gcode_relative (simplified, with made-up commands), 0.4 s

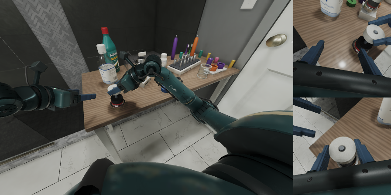R 494 -34 106, 44 69 -57, 84 -54 -1, 56. L 492 87 113, 61 -56 -56, -67 -74 2, 80. Base. Head -23 42. Camera 107 -32 372, 69 -29 -67, -38 -92 0

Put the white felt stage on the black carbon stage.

T1 G91 G1 X-0.1 Y0.7 Z-29.9 A0.0 B0.0 C0.0 S45.8
